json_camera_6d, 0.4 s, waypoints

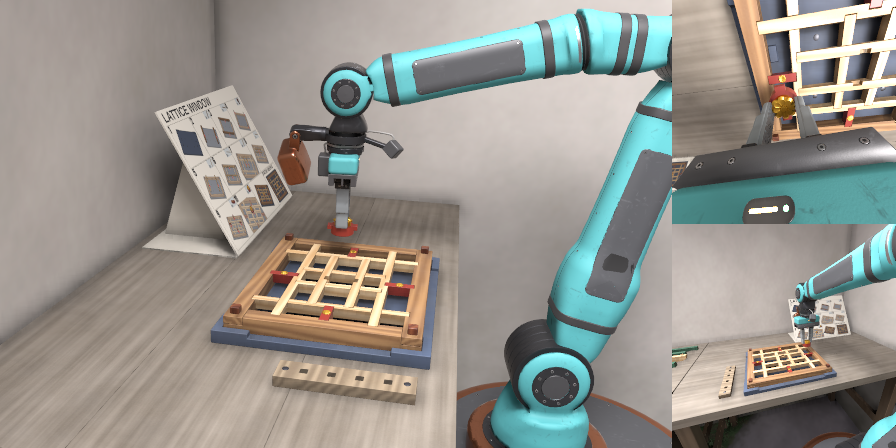R 12 -11 1161, -4 94 33, -8 33 -94, 30. Camera 1264, 4 -95 -32
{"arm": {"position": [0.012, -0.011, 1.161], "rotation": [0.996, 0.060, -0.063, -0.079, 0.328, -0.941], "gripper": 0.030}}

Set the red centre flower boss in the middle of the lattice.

{"arm": {"position": [0.010, 0.031, 1.059], "rotation": [0.987, 0.084, -0.136, -0.156, 0.313, -0.937], "gripper": 0.000}}
